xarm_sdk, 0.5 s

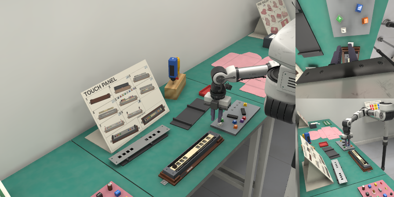R 576 -152 74, 0 1 -100, -98 -20 0, 21. Base. Camera -48 893 919, 61 -60 -52, -73 -69 -6
arm.set_servo_cartesian([575.5, -151.9, 74.2, -180.0, 0.3, -78.5])
arm.set_gripper_position(161)
base.move(0.0, 0.0, 0.0)

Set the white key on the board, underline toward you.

arm.set_servo_cartesian([578.6, -193.2, 72.3, -180.0, 0.0, -85.5])
base.move(-0.2, -0.1, 0.0)
